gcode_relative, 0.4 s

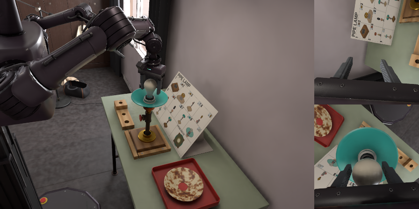R 530 28 331, 0 -1 -100, -67 74 0, 70. L 500 343 390, 74 -19 -65, -67 -9 -74, 64. Base. Camera 225 -786 846, 32 76 -57, 94 -34 7

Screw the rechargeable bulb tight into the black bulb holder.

T1 G91 G1 X-0.7 Y0.5 Z0.3 A-0.1 B0.0 C48.1 S70.3
